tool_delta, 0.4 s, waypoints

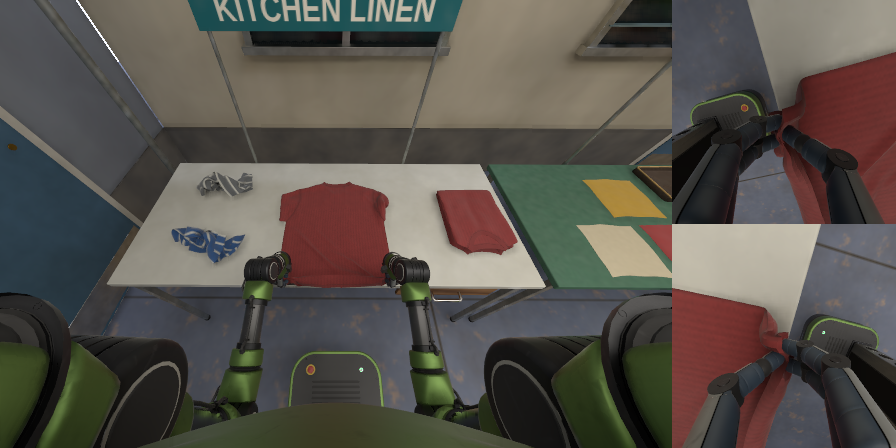R 203 823 323, 5 100 2, 33 0 -94, 0, tips 0 -8 144, 12 4 147, -12 6 145. L -197 823 325, -5 100 1, 35 0 94, 0, tips 0 5 144, 12 -9 147, -12 -11 145. Base. Head 0 55. Camera 1672, 0 82 57, 100 0 0

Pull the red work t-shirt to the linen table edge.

R493515535500500500500t500531480i500474485m500478488 L493486534t500471480i500527485m500521490 B500500500 E500499
